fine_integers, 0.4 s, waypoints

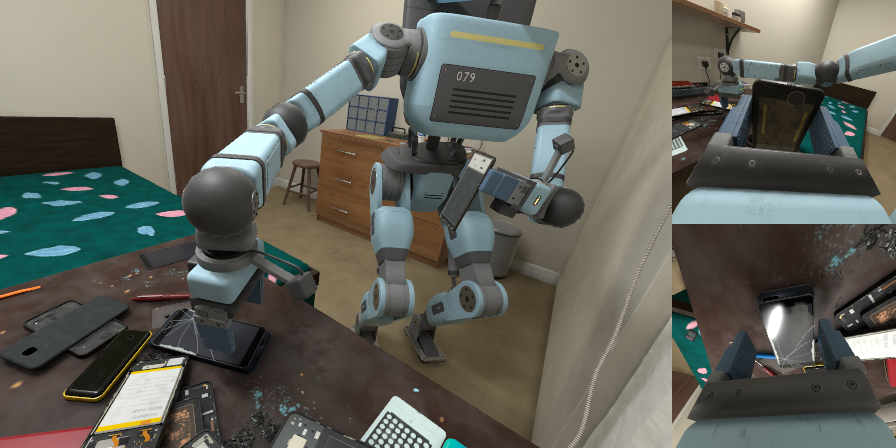R 674 -600 60, -12 4 -99, 95 -30 -12, 77. L 522 -201 245, -9 -96 26, -100 9 0, 71. Camera 1017 -533 351, -91 15 -39, 12 99 10
67392,-59969,6041,-24574,-17914,1082,7714,52196,-20064,24507,9609,-10511,12490,7083

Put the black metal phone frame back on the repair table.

61960,-49642,12819,-21302,-16873,-3755,8014,52177,-20074,24510,9614,-10520,12493,6084
